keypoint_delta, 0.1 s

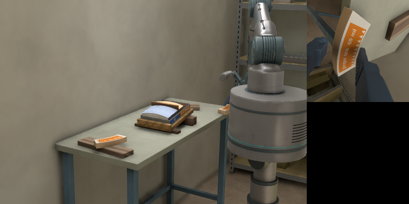R 420 660 2520, -46 74 50, -64 -66 39, 59. Camera 704, 0 25 97, 100 -1 0

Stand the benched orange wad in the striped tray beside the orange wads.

R527531490440459529472427508
